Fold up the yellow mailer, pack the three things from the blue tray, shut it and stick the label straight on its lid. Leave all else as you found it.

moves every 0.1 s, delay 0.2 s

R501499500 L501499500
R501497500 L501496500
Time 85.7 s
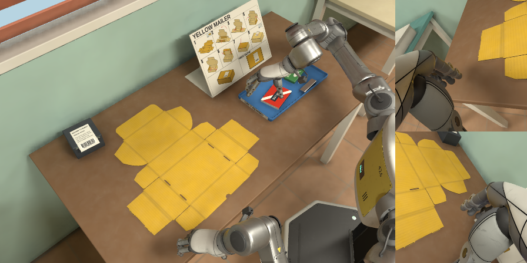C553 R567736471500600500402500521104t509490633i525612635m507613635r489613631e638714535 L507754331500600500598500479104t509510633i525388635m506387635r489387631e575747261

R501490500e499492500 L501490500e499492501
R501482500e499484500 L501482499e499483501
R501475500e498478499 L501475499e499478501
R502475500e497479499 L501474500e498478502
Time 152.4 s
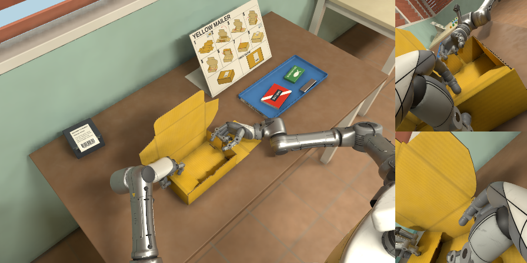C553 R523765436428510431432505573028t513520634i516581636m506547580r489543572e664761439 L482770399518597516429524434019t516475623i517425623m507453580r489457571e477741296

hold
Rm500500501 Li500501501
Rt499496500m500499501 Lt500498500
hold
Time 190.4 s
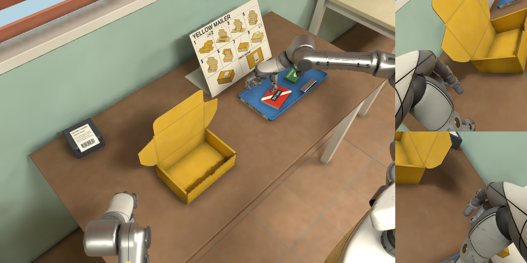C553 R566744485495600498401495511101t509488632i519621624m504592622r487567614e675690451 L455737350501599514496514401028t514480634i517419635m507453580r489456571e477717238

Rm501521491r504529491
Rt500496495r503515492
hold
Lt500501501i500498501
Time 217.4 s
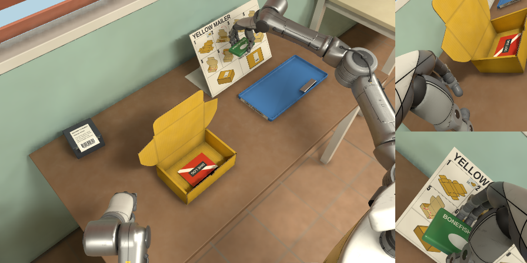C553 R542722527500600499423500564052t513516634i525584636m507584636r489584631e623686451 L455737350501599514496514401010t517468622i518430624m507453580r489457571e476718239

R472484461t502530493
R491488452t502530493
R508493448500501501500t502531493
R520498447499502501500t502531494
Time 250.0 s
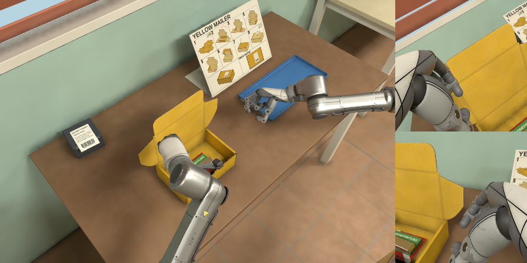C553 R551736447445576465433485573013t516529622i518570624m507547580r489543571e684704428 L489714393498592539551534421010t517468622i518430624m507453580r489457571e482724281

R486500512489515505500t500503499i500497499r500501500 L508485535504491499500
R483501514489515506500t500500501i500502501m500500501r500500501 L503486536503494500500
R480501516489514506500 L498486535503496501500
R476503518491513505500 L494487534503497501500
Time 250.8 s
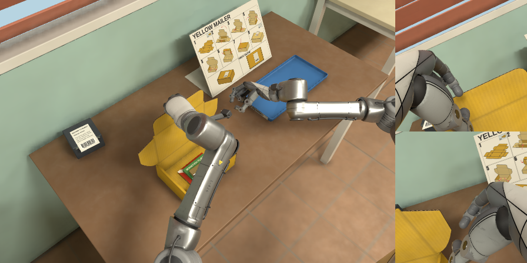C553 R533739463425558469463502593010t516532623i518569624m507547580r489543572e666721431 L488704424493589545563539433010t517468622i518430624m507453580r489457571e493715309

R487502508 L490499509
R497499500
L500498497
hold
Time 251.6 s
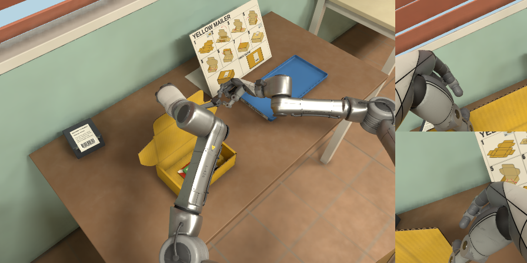C553 R525741468424558470464502593010t516532623i518569624m507547580r489543572e657721431 L483704431492588546562541433010t517468622i518430624m507453580r489457571e496714312

hold
hold
hold
L500508498
L500518498
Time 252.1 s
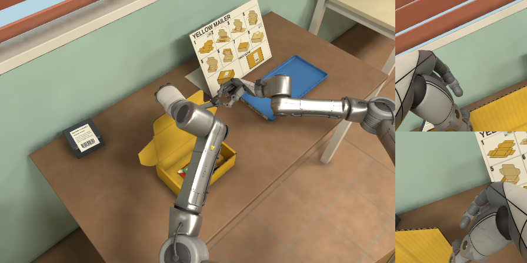C553 R525741468424558470464502593010t516532623i518569624m507547580r489543572e657721431 L483704431492588546562541433010t517468622i518430624m507453580r489457571e496714312

L500524498
L500521498
L501513497
L501505498
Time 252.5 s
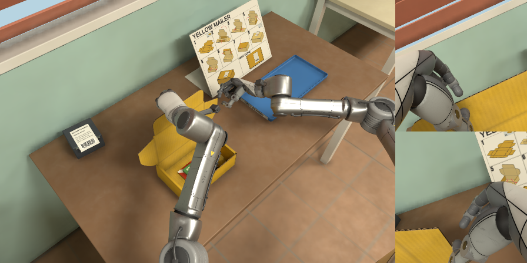C553 R525741468424558470464502593010t516532623i518569624m507547580r489543572e657721431 L483712431492588547562541433010t517468622i518430624m507453580r489457571e495720311

hold
hold
R499500499 Lt500499500i500502500
Lt501496500i500505500
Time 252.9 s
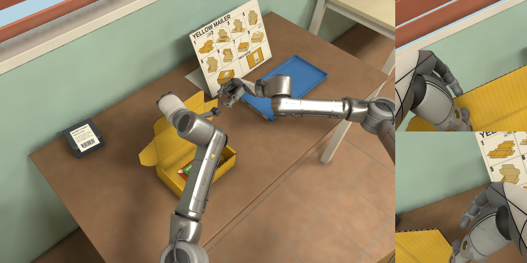C553 R525740468424558470464502593010t516532623i518569624m507547580r489543572e657721431 L483712430492588547562541433010t517468622i518430624m507453578r489457571e495720311

hold
Lt500496500i500505500
Lt500501500i501505500
Lt500501500i501505500
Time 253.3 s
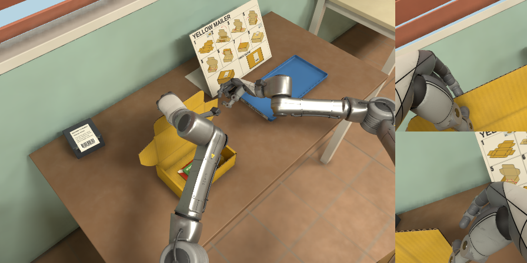C553 R525740468424558470464502593010t516532623i518569624m507547580r489543572e657721431 L483712430492588546562541433005t517465622i518435624m507453578r489457571e495720311

Li501505500
Li500505500
Li500505500
Lt500496499i500503498m500500502
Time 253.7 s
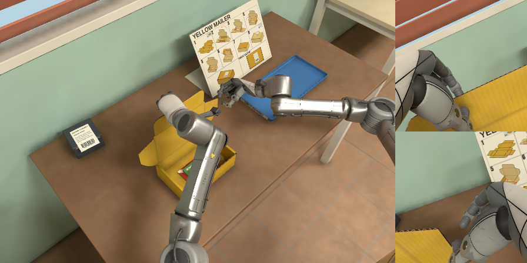C553 R525741468424558470464502593010t516532623i518569624m507547580r489543572e657721431 L483712430492588546562541433003t517466622i520441624m507453578r489457571e495720311

Lt501487496i502511493m500500499r500499498
Lt502477491i504519487m500500497r500500497
Lt502479492i503515490r500500497
Lt502479492i503515491m500500497r500500497
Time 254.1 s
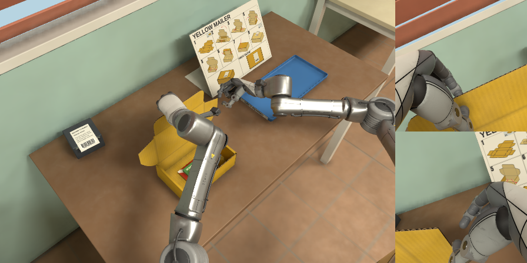C553 R525741468424558470464502593010t516532623i518569624m507547580r489543572e657721431 L483713430492588546562541433000t517464622i520446622m507452577r489456570e495720311

L500502498501500501500t502480492i503515490m500500497r500500497e499501499
L502502497506500506500t502479492i503516490m500500497r500500497e497510493
L503503495511500510500t502479491i504517488m500500497r500499497
L504504493514500512500t502478491i504518488m500500497r500499497
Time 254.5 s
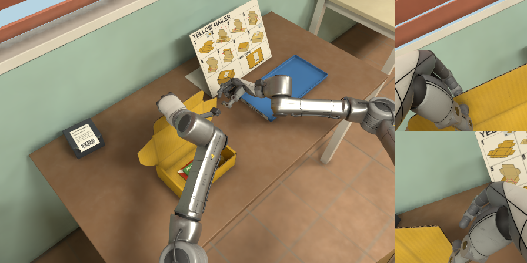C553 R525741468424558470464502593010t516532623i518569624m507547580r489543572e657721431 L483713430489587549561544435000t518463622i520446622m507452573r489457566e494721309

L505506493514500513500t502478490i504519487
L505510492514500513500t502477490i504520486r500499498
L506513492514501513500t502477490i505522485m500500499r500499498
L505517493514501513500t502477491i505523484
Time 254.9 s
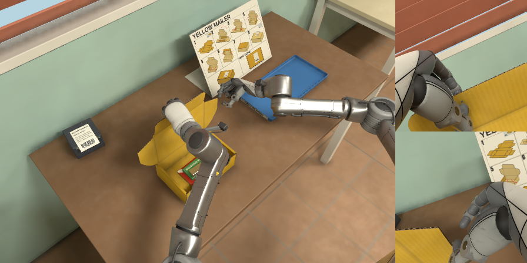C553 R525740468424558470464502593010t516532623i518569624m507547580r489543572e657721431 L485713428477575562553563444000t518462621i520444623m507452570r489456563e494730305

L504521494514501513500t502478491i505524482m500500499r500499499e510542487
L503525495514500513500t502477490i505524483r500499499e514544487
L502525496515500514500t502476488m500499499e518545489
L501524497515500514500t503476488i505521485
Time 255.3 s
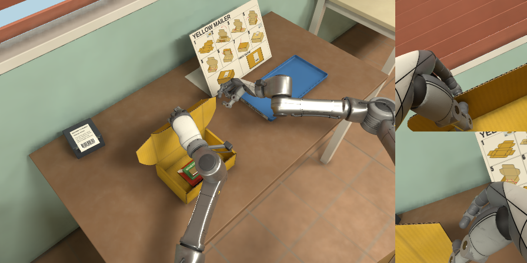C553 R525741468424558470464502593010t516532623i518569624m507547580r489543572e657721431 L487719426463554576538583460000t518459621i520446621m507452569r489454561e497749298

L499527499514500513500t502476488
L497529501514500512500t503477488i505522485
L496530502512501511500t503476488
L496523502507501507500t503476487
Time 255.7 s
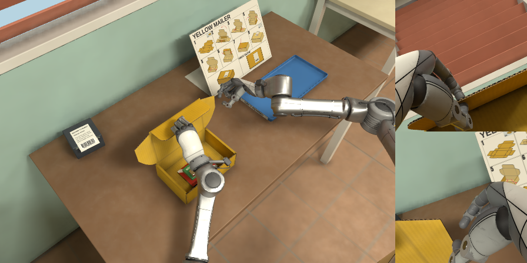C553 R525740468424558470464502593010t516532623i518569624m507547580r489543572e657721431 L487726425455528585520596479000t518460622i520444622m507451568r489454561e507765296

Lt503474485
Lt503473484
L499505500t503473484
Lt502479489i503518490
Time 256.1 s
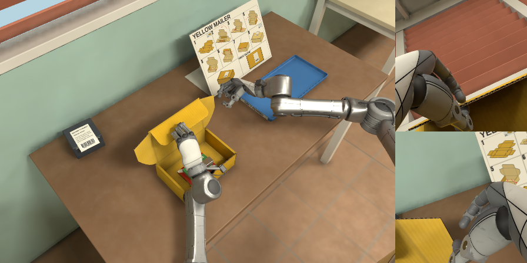C553 R525740468424558470464502593010t516532623i518569624m507547580r489543572e657721431 L487730426454519587513598486000t518462623i520444622m507451568r489454561e508767295

Lt501492497i501507497
Lt500501500i499500500
Li499500500
Lt500501499i500499500
hold
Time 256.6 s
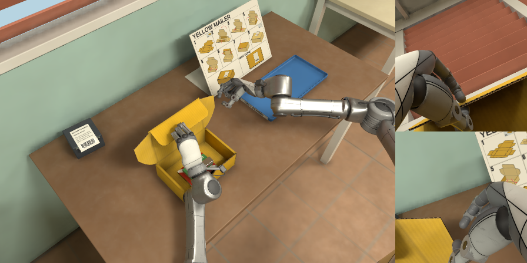C553 R525741468424558470464502593010t516532623i518569624m507547580r489543572e657721431 L487731426454519587514598486000t517463624i520442622m507451568r489454561e508768295

Lt499503499i500499499
Lt499505499i499494499m500501503r500501503
Lt499506499i499489500m500501506r500501506
Lt500503500i499489501m499500506r500501506
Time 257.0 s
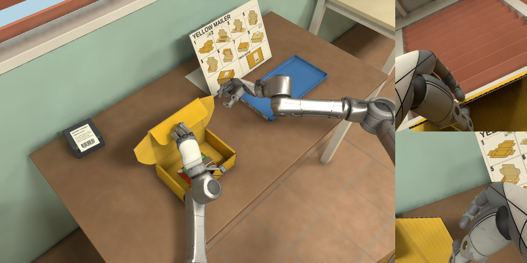C553 R525740468424558470464502593010t516532623i518569624m507547580r489543572e657721431 L487731426454520587514598485002t517464623i519440623m507451568r489454561e508768295

Lt500501500i499492501m499500507r500501506
Lm499501506r500501505
L500499497i499500500m500500503r500501504
L506497491498500498500i500502500m500500503
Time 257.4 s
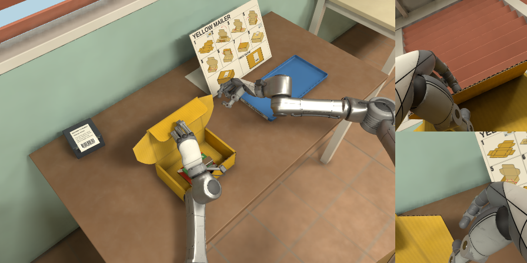C553 R525741468424558470464502593010t516532623i518569624m507547580r489543572e657721431 L487731426454520587514598485013t516469623i518426623m507452575r489455567e508768295

L512495485495500496500i500503500m500500503
L515492479493500494500i500505500
L514491475492500491500i500505500m500501503e497504488
L510489471489499489500i501506500e484492485
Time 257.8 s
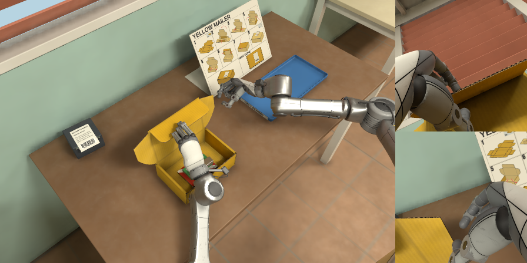C553 R525741468424558470464502593010t516532623i518569624m507547580r489543572e657721431 L490731422455526586518596480013t516469623i517425624m506453580r489456571e510772292

L506489468487499487500m501500500e477482485
L503489468487500486500i500504499m500499499
L500491470488500484500i500503499
L494494473490500483500
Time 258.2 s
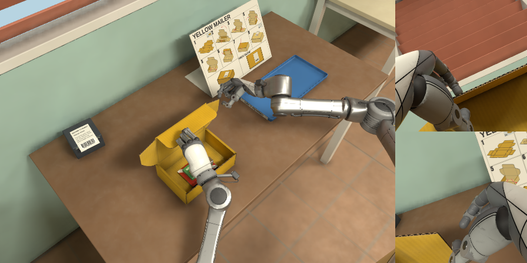C553 R525741468424558470464502593010t516532623i518569624m507547580r489543572e657721431 L494727410461546580534588465011t516469623i518430624m507453581r489456571e502767285

L489497476492500481500
L484500480495500480500i500499500
L480502482498499480500e491493487
L477504483499499481500
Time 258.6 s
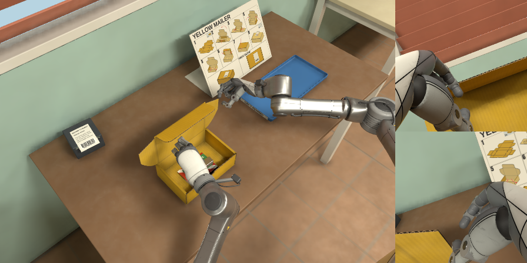C553 R525741468424558470464502593010t516532623i518569624m507547580r489543572e657721431 L491727400476564573554571455010t516469623i518432624m507453581r489456571e496762280

L476504484500499481500
L476505485500499480500
L477506485500498480500
L476506485500498480500
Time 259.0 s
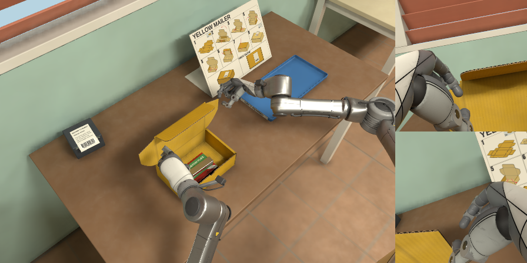C553 R525741468424558470464502593010t516532623i518569624m507547580r489543572e657721431 L483729393495569572572553455011t516469623i518431624m507453581r489456571e494760273

L476506485500499481500
L476506486501499481500
L476507487501499481500
L473508490500499480500
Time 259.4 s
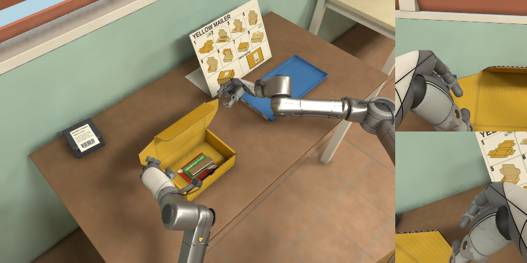C553 R525741468424558470464502593010t516532623i518569624m507547580r489543572e657721431 L473732388514568572585530456011t516469623i518431624m507453581r489456571e492760268

L470509496500499481500e494491498
L468510509500499485500
L467512521500499489500
L470511530
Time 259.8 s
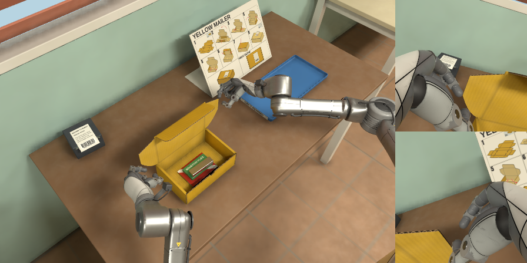C553 R525741468424558470464502593010t516532623i518569624m507547580r489543572e657721431 L462736385532560573590505457011t516469623i518431624m507453581r489456571e490757267

L476509533500499499500
L486505522
L496501508
hold
